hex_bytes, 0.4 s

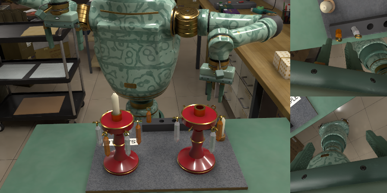R -299 348 996, 0 100 0, -96 0 29, 110. L 232 526 895, 0 100 0, -92 0 39, 28. Base. Camera 670, -2 50 87, 100 3 0

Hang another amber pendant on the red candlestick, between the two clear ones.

8008008008008008000007F880484C8077FF82ABDC800800800
